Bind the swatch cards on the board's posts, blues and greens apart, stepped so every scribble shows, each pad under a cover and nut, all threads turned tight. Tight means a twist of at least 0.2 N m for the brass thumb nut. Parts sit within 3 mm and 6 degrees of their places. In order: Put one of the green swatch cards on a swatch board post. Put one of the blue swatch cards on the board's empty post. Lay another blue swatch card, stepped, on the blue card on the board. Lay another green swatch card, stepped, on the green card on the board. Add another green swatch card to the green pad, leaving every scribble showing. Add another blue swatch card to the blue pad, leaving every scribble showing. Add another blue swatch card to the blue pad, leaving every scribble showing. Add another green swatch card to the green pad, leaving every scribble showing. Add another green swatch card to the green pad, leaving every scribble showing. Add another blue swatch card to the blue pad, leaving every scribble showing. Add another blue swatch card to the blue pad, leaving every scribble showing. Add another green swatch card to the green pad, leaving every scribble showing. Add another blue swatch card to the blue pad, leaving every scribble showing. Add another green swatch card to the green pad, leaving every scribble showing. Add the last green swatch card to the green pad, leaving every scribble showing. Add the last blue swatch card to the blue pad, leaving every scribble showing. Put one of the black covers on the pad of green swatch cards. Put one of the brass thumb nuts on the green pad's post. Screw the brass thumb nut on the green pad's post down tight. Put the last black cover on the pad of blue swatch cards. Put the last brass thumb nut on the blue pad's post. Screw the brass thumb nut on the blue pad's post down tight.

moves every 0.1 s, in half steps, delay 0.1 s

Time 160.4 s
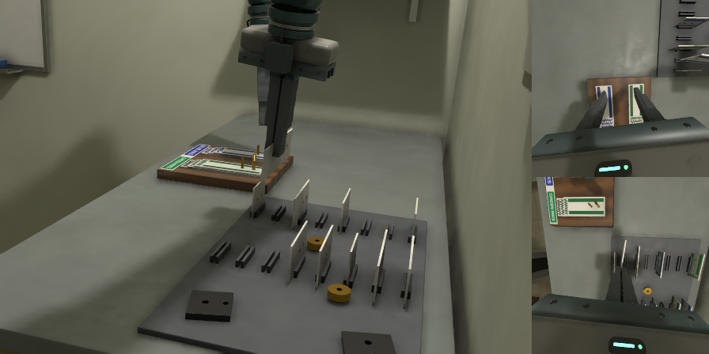C518 R505556463492598516591513461001e465480382 L504557519510598486487487402063e436483587

R475472522546538525500 L494406365456468476500
R476472524546538525500 L494406369456468476500
R476470524547538527500 L495410380459470477500
R477470523547536527500 L496422392463474481500
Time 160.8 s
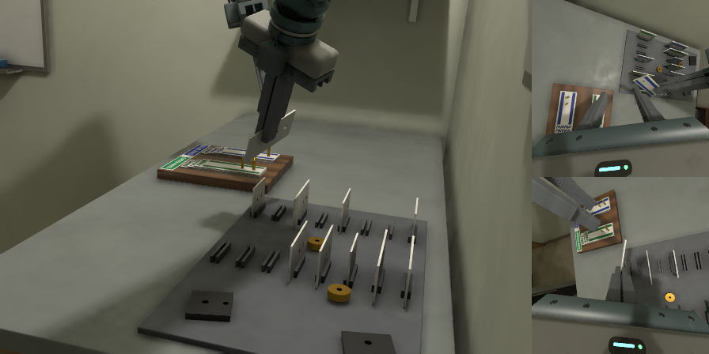C518 R501551467485588546576540449001e459485371 L504540495529589466502464407063e435477588

R479470522546536525500 L498452418472482486500
R481468522546536525500 L503480444483488492500
R484468518544536524500 L505498472491494495500
R486470517540532522500
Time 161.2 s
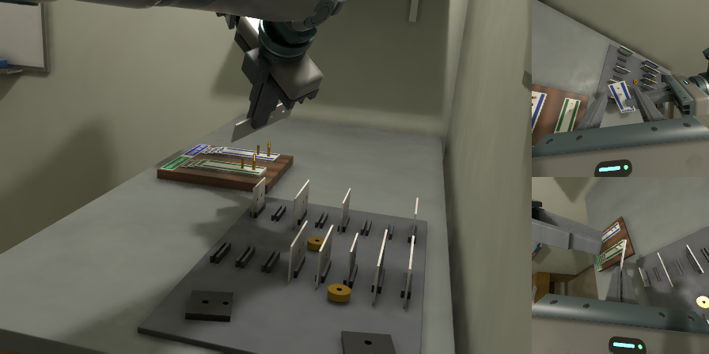C518 R498546471485568571556565449001e450491362 L504533481540581457509450414063e435475585

R489476514531526517500
R490482511523518512500
R492488506514510507500
hold
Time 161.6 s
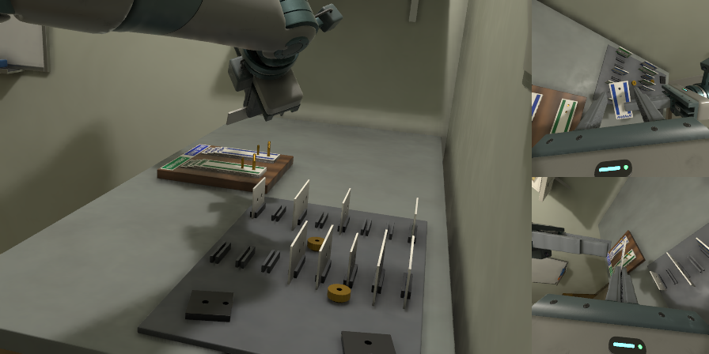C518 R497543473491553584542579455001e443494356 L505533481541580456509449415063e436476585

hold
R498498501
hold
L498498501
L503506497
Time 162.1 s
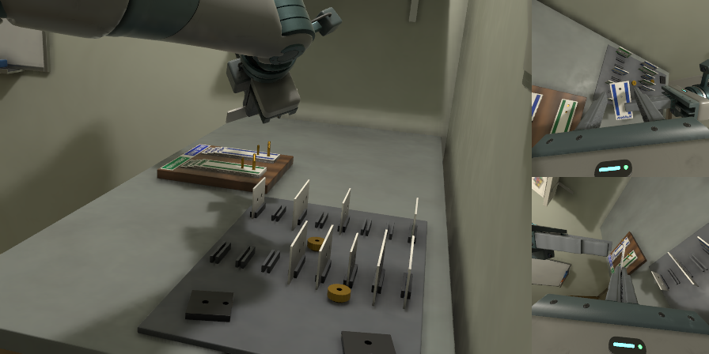C518 R497542472491551586541580456001e443495355 L505533481541580456509449415063e436476585

L509516491
L512522488
L512522488502502499500
L510520487
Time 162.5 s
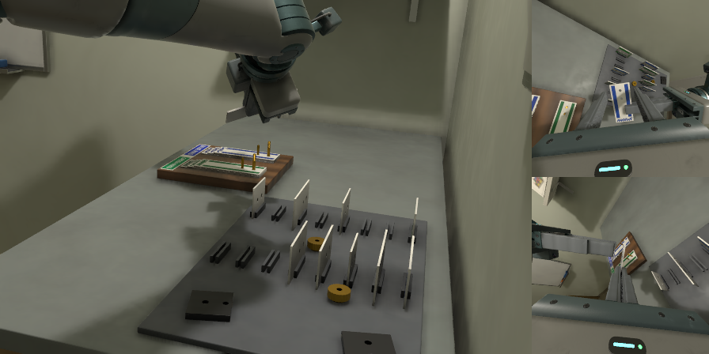C518 R497542472491551585541580456001e443495355 L507536479541580456509449415063e437478583

L507518490
L502512495
L499504498500500500482
hold
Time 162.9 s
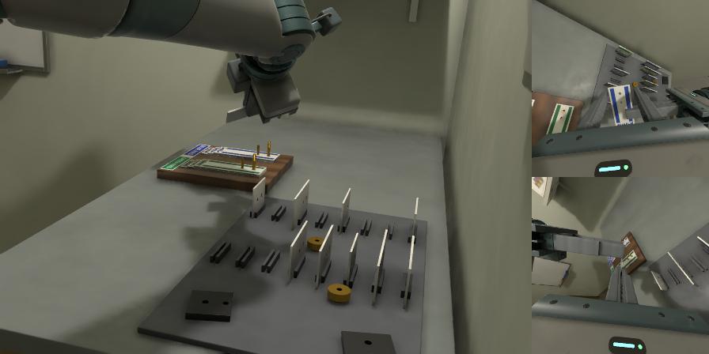C518 R497542472491551585541580456001e443495355 L508539477540580456508449414063e438480580

hold
hold
R496498502500500500521
L496498502499500498494
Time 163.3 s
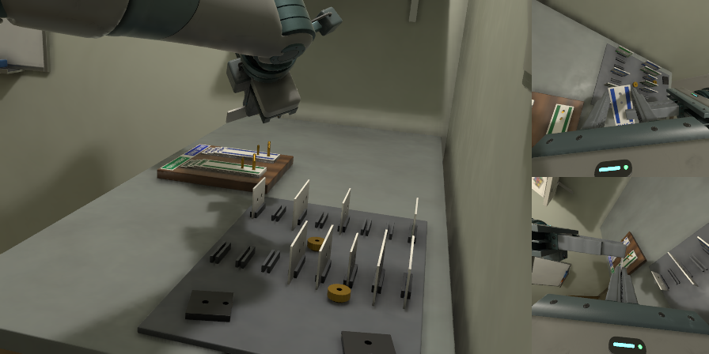C518 R497542472491551585541580456001e443495355 L509540477540581457508450414050e438480580

hold
hold
R497496499 L496500506501500502500
R499486483 L495508524506504504500
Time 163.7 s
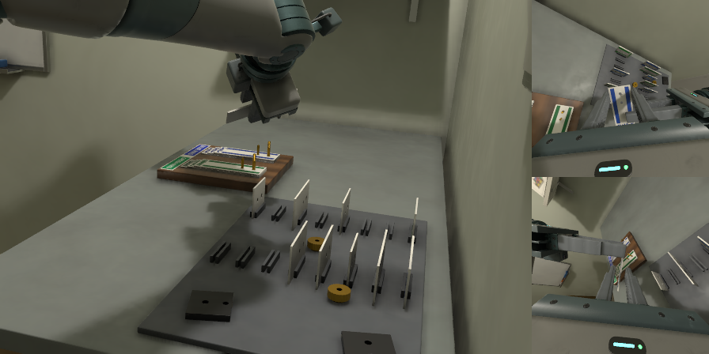C518 R497542472491551586541580456022e443495355 L509540477541580456508449414050e438481580

R503478462497498499500 L494520551513510510500
R515480436490492493500e491480491 L491536587524520514500
R530490421479484487500e507482506 L486548616532526518500
R547508413468474482500e529480522 L486558635538530522500
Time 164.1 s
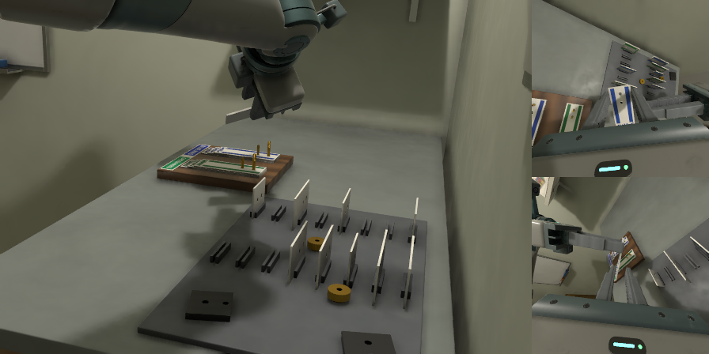C518 R498540466491553584542579455022e440494353 L508543485535585460505456410050e437481582

R557526411459468477500 L486562646541532523500
R565536410454464475500 L486562651544534524500
R566540407451462474500 L484560651544534524500
R568538406451462474500 L485558643541532523500
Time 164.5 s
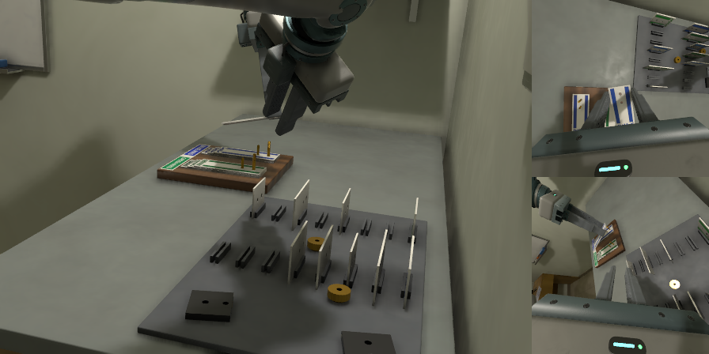C518 R507544451485571569560562449022e446490358 L506554509516596477491478403050e436482586

R568538406451462474500 L484556627538528520500
R570536406450462472500 L489554588525520513500
R571536405450462472500e548480553 L493548549516510506500
R573534404450462472500 L496532519508504503500
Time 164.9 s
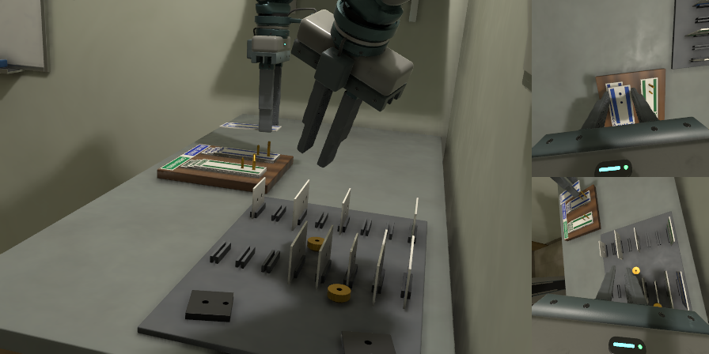C518 R520551434485589542579536451022e454488366 L504565532501600497476497403050e436485586

R572534407450462472500
R567540413454464475500
R557546426460470478500
R538552452473480484500
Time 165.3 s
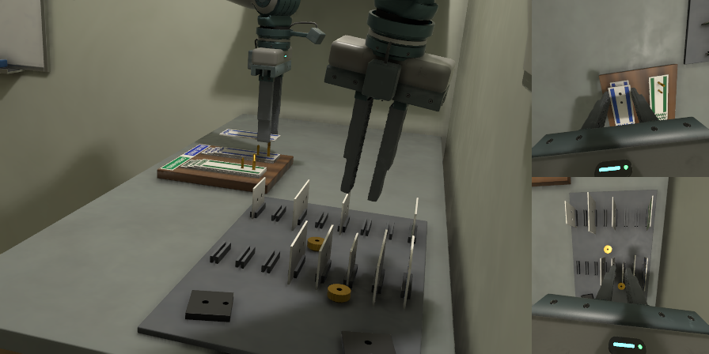C518 R533557417494599513593510464022e459485372 L504569534500600500474500403050e437487585

R520548476485490491500
R506532493
R499514498
L496498502
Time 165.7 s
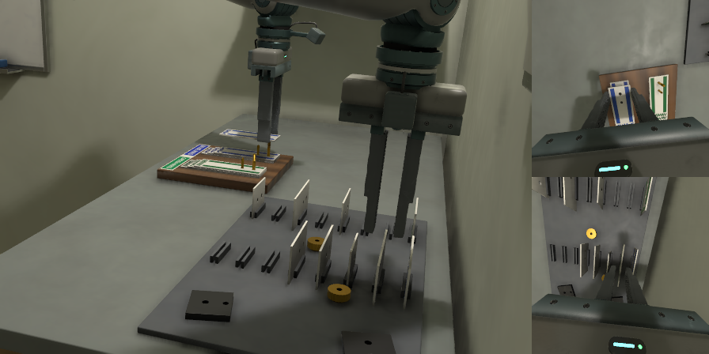C518 R538566411499600501596501472022e461488375 L504569534500600500474500403050e437487585

hold
hold
R496510502499498498500 L498504501
R497522503 L500510500500502500500
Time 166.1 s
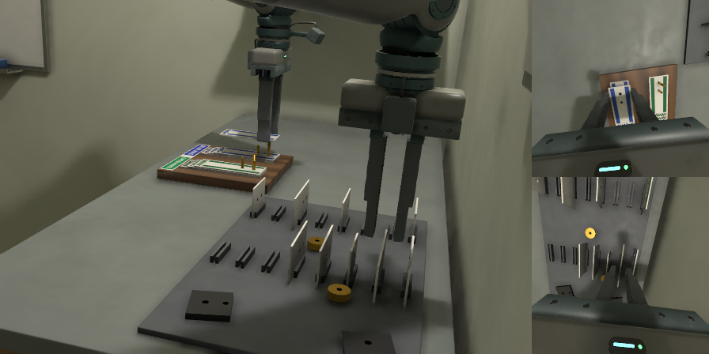C518 R538566411500600500596500472022e461488375 L504569534500600500474500403050e437487585

R496530502 L500514500
R499530503 L498516501
R498528501 L499520503
R496524502 L496526502
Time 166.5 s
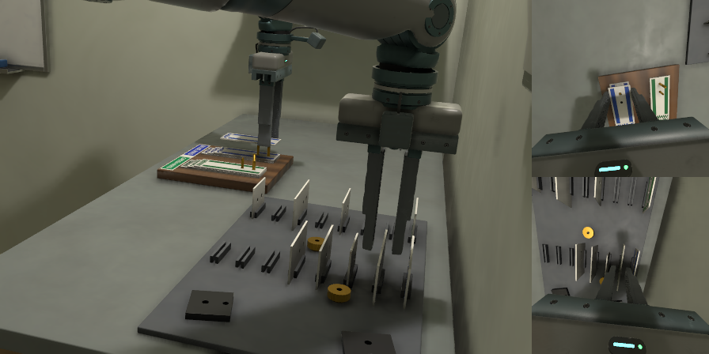C518 R538571411500600500596500473022e461490375 L505571534500600500473500404050e437488584

R496514502 L496528502
L496528502
L496518502
R496498502500500500478 L496508502500500500513
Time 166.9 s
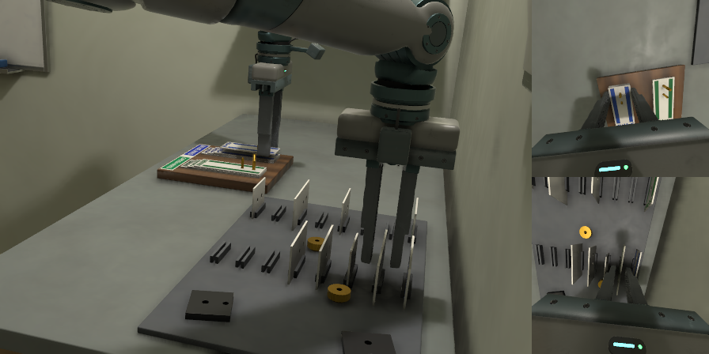C518 R538575411500600500596500473022e461491375 L505576534500600500473500404050e437492584

hold
hold
hold
R498494501 L497494499
R498474501 L497474499
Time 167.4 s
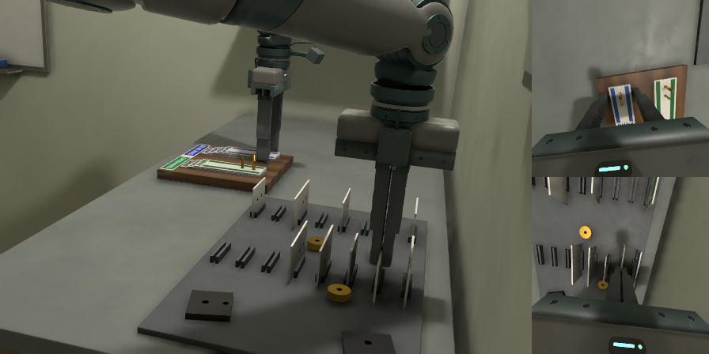C518 R538575411500600500596500473001e461491375 L505578534500600500473500404063e437492584

R495448504 L497450497499500498500
R489420514505504502500e500468500 L496424480493496494500e499454503
R477404528511508506500e500464500 L494408457485488491500e495448509
R459412555523518512500e497474497 L494402422474480485500e495456513
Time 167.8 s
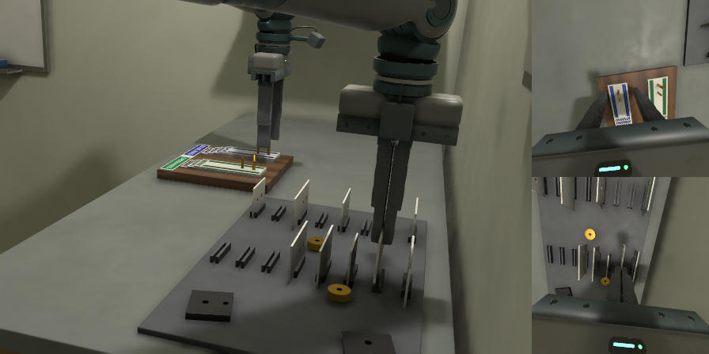C518 R538566412499600502596501472001e461489374 L505569532502600498475499403063e437488585

R443432582533528520500e496492495 L493406391466472482500
R431454601542534525500e491502489 L493408372460468478500
R428464609547536527500 L495408366457466477500
R427468611547538527500 L495406366456466476500
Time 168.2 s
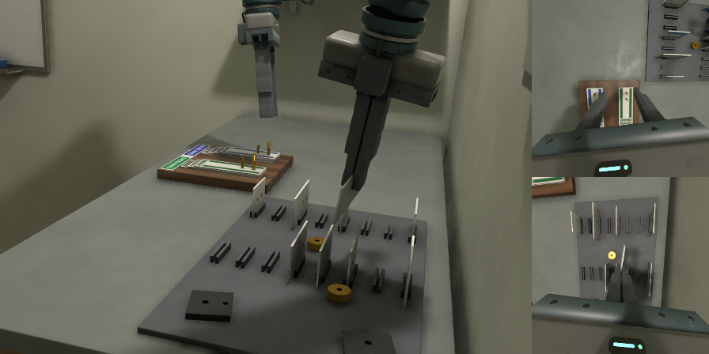C518 R528555426490597523589519458001e459485372 L504552513515597480490481402063e435480588

R426468614547538527500 L494406369457466477500
R426468614547538527500 L492412379460470478500
R428468613549538526500 L494424393463474481500
R431468612550538528500 L500452421474482485500
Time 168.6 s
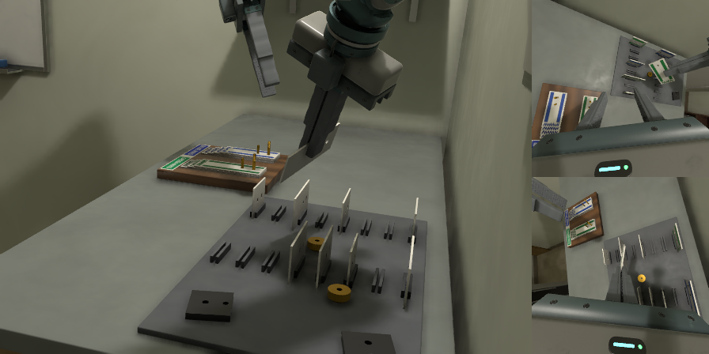C518 R516550446484584551573545448001e454488366 L504537490533586462505458409063e435475588

R433466611550538528500 L505480447483488492500
R436466603546536525500e469520470 L505498472
R443468593541534523500
R454474573532526518500
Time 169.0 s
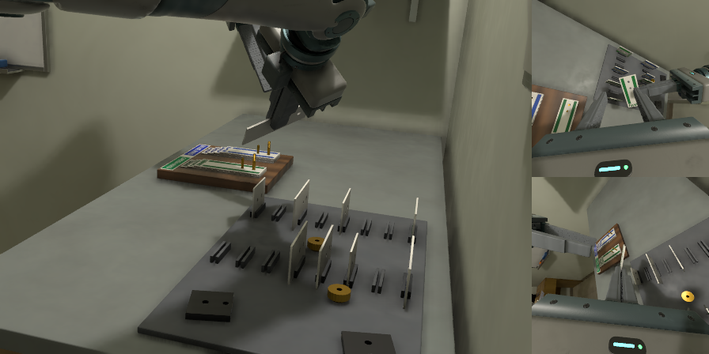C518 R505544465487564576552570451001e448493360 L505533481540581457509449414063e436475585

R466482552524520514500 L497498503499500498500
R481488530515512509500
hold
hold
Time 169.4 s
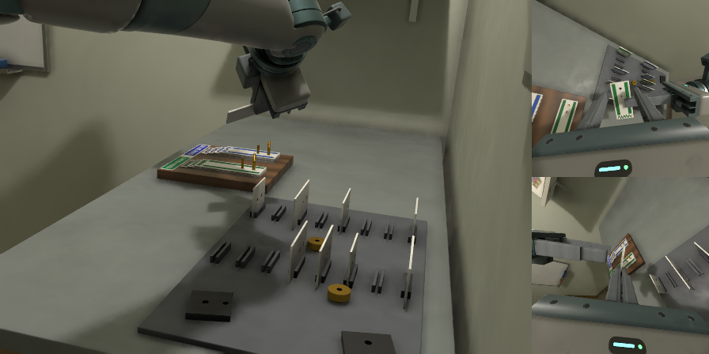C518 R499541473491552585541580455001e445495357 L505533481541580456509449415063e436475585

R496498502502500499500
hold
R496498502
L496500500
L503508497
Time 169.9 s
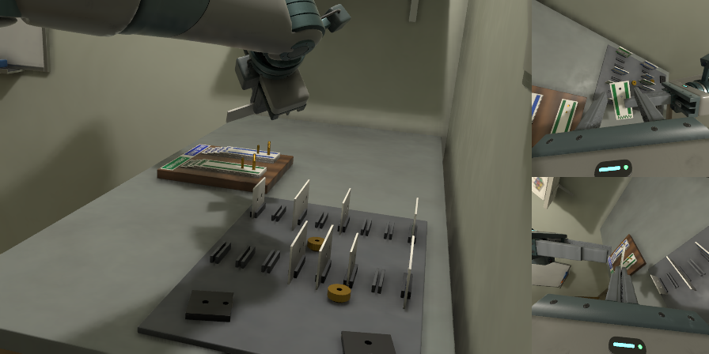C518 R499541473492551586541580456001e444495357 L505533481541580456509449415063e436475585

L509516490
L514522487
L514524487
L510522489
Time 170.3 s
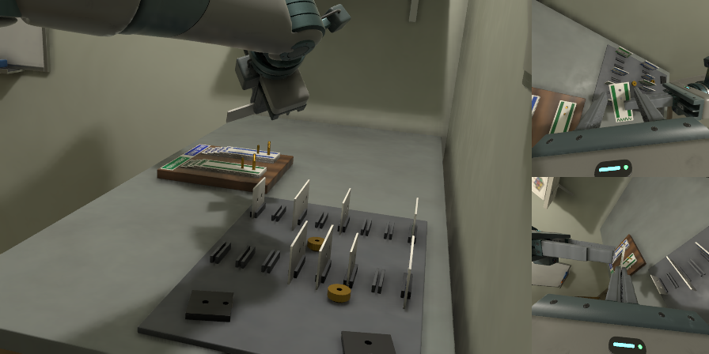C518 R499541473492551586541580456001e444495357 L507536479541580456509449415063e437477583

L507518490
hold
L499504498500500500482
hold
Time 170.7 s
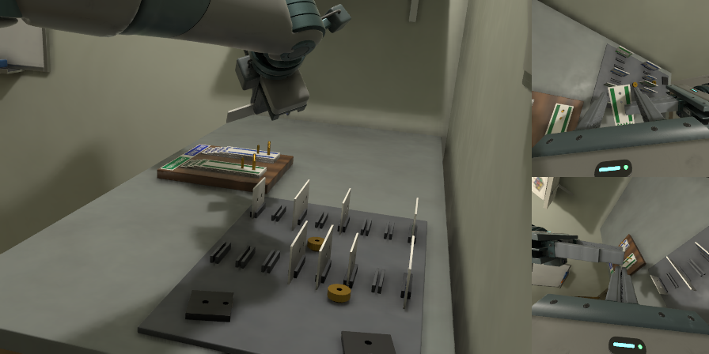C518 R499541473491551585541580456001e444495357 L509539477541580456509449414063e438480580

L498498501
hold
R496498502500500500521
L498496501499500498494
